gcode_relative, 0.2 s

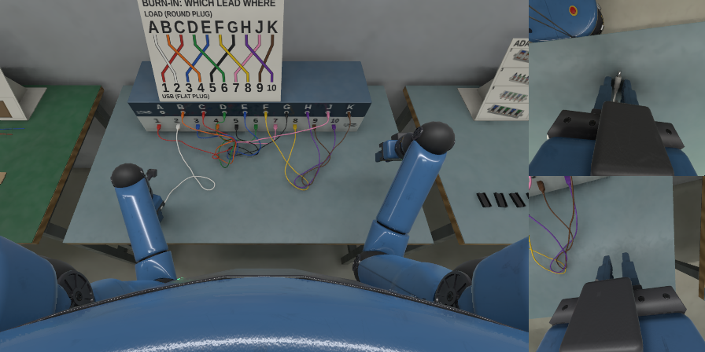R 502 -367 161, 38 0 -93, 0 -100 0, 21. L 357 365 14, -16 5 -99, 29 96 0, 21. Base. Head 0 62. Camera 95 0 803, 47 0 -88, 0 -100 0

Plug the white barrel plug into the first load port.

T2 G91 G1 X0.0 Y0.0 Z0.0 A0.0 B0.0 C0.0 S0.2
